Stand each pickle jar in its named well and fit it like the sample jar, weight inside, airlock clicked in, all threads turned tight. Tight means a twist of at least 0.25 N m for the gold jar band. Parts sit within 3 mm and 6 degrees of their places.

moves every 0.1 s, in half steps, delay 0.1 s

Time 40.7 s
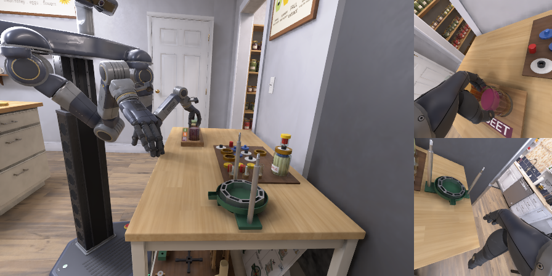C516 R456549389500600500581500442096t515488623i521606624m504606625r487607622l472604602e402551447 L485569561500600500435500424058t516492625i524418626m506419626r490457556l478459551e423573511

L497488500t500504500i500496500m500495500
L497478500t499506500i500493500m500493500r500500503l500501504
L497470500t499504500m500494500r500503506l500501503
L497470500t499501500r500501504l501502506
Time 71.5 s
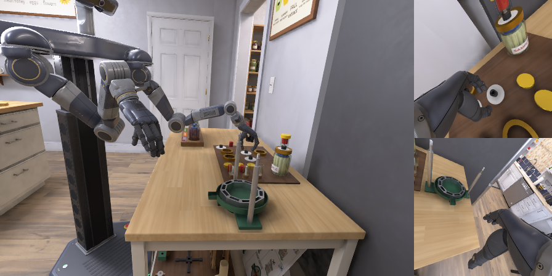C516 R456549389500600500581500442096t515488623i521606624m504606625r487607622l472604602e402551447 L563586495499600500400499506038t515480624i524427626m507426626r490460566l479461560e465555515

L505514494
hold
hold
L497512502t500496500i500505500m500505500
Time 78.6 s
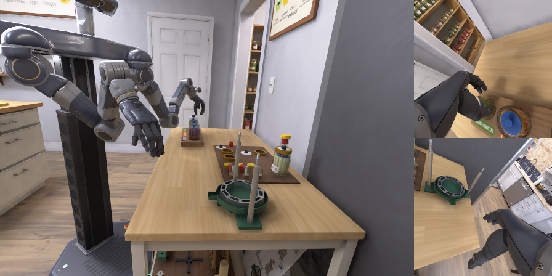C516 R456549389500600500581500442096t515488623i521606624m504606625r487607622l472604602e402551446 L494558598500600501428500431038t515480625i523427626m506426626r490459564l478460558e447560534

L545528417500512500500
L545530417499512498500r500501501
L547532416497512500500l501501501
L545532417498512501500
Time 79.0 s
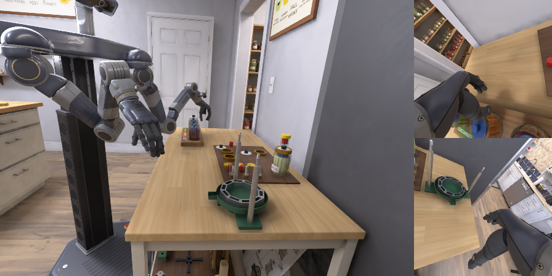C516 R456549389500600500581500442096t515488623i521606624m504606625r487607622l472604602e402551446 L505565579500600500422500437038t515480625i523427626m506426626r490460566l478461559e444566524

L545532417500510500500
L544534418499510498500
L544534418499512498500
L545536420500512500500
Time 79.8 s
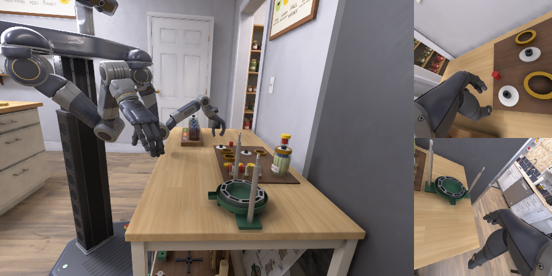C516 R456549389500600500581500442096t515488623i521606624m504606625r487607622l472604602e402551447 L526582543500600500413500451038t515480625i523427626m506426626r490460566l479461560e438570512

L519536461500506500500
L509528478
L503516490
hold
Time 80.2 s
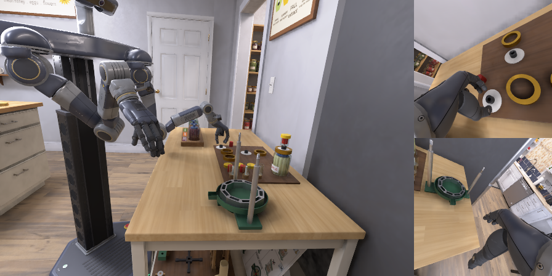C516 R456549389500600500581500442096t515488623i521606624m504606625r487607622l472604602e402551447 L529589537499600500412499453038t515480625i523427626m506426626r490460566l479461560e436570511

hold
hold
L497510502t500494500i500507500m500506500
L497522502
L497522502t500494499i500508499m500506499
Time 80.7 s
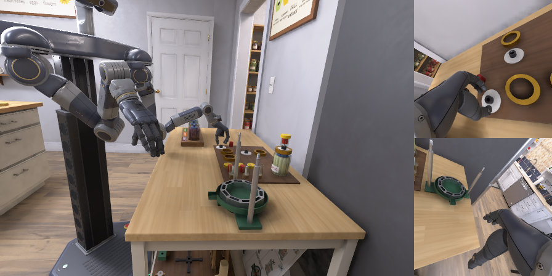C516 R456549389500600500581500442096t515488623i521606624m504606625r487607622l472604602e402551447 L529591537499600500412499453032t515477625i523431626m506429626r490460566l479461560e435570511

L498516501t500494499i500508499m500506499
L497508500t500495500i500507500m500505500
Li500505500m500504500
Lt500502500i500500499m500504500
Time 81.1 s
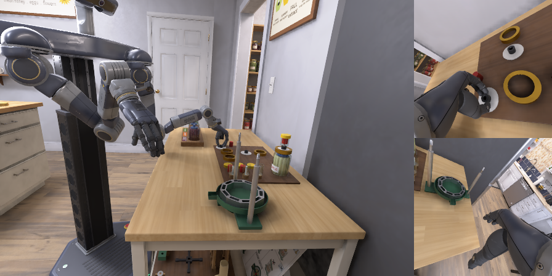C516 R456549389500600500581500442096t515488623i521606624m504606625r487607622l472604602e402551447 L529594538499600500412500453019t515471624i524439626m506436625r490460566l479461560e434571511

Li500500499m500505500
hold
Li500499500m500505500
Lm500505500
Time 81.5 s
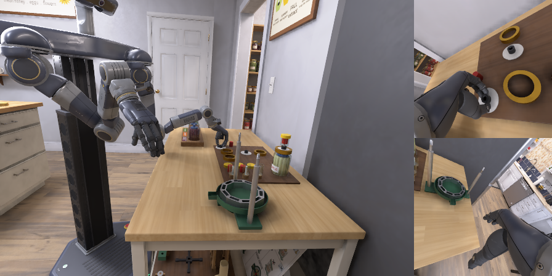C516 R456549389500600500581500442096t515488623i521606624m504606625r487607622l472604602e402551447 L529594538499600500412499453019t515473624i524439625m506441625r490460566l479461560e434571511

L497494500t501497500i500501500m500501500
L497478500t501492499i500503500m500501499r500499498l500499498
L497458502t501491498i500504499m500502498r500500497l500500497
L490434510500496497500t500492498i499504499r500500497l501500497
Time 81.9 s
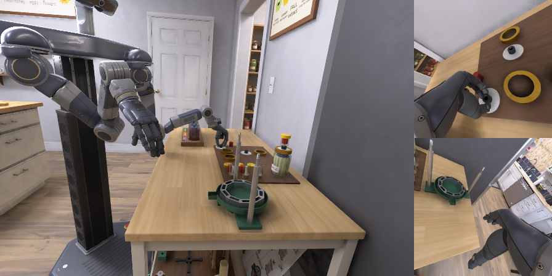C516 R456549389500600500581500442096t515488623i521606624m504606625r487607622l472604602e402551447 L529591538500600500412500453015t515471624i524439625m506443625r490460565l479461559e436570511

L480416520500490497500t500492498i499505498m499504498r500500497l501500497
L466412535500484500500t501490497i499506498r500500497
L456418548498478501500t501489497i499507498m499505498r500500497l500500498
L446432558498474501500t502487497r500500497l500500498
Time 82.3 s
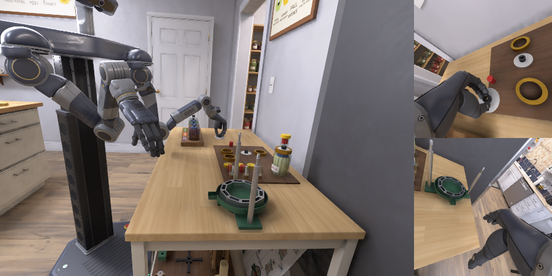C516 R456549389500600500581500442096t515488623i521606624m504606625r487607622l472604602e402551447 L524573544501600500416501445013t515469624i524440625m506444624r490460561l479461555e442568514

L438446568501470502500t502486496i498508497m500506497l500500498
L435456573501466502500r500499497l500499498
L430466574500464500500t502485495i498511496m500507497l500499498
L429474575500464500500
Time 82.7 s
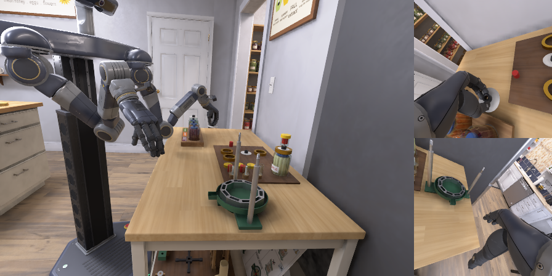C516 R456549389500600500581500442096t515488623i521606624m504606625r487607622l472604602e402551447 L510562559501600500432500427012t515469624i523439625m506445624r491460558l479460553e444567517

L430478577500464500500r499499499l500499499e502494526
L428482578501464502500
L428486578501464502500
L435492573500466500500i498510497m500506498r500499499l500499499
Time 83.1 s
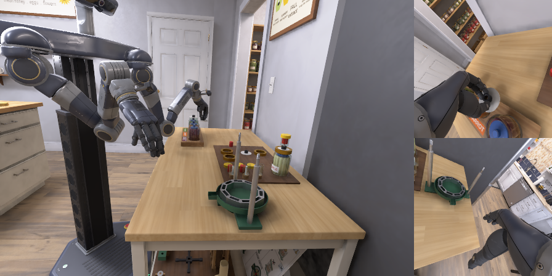C516 R456549389500600500581500442096t515488623i521606624m504606625r487607622l472604602e402551447 L495558576500600500455500411011t515469624i524440625m506445624r490459557l478459551e445566522

L442502563500470500500
L458512544500480500500
L475518523501490502500
L489512508501496502500
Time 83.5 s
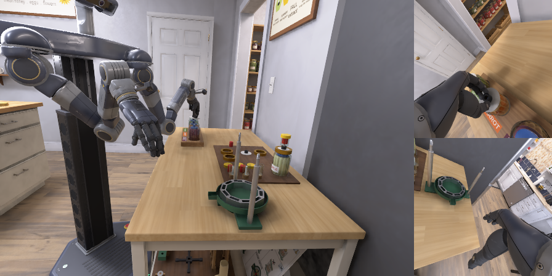C516 R456549389500600500581500442096t515488623i521606624m504606625r487607622l472604602e402551446 L484560588501600500473500404011t515468624i524439625m506445625r490458556l478458551e443566523

L494504502
hold
hold
hold
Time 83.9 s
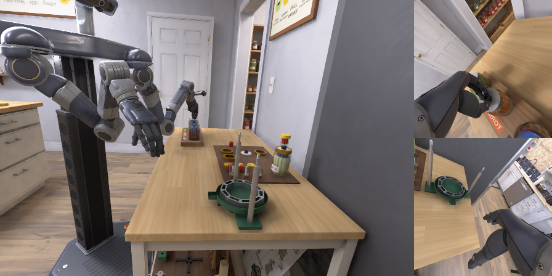C516 R456549389500600500581500442096t515488623i521606624m504606625r487607622l472604602e402551446 L483561589500600500474500404011t515468624i524439625m506445625r490458556l478458551e443566523

L496502501
L495506504
L494506505
L494508502t501485496i498511496m500505497r500499500
L497510500
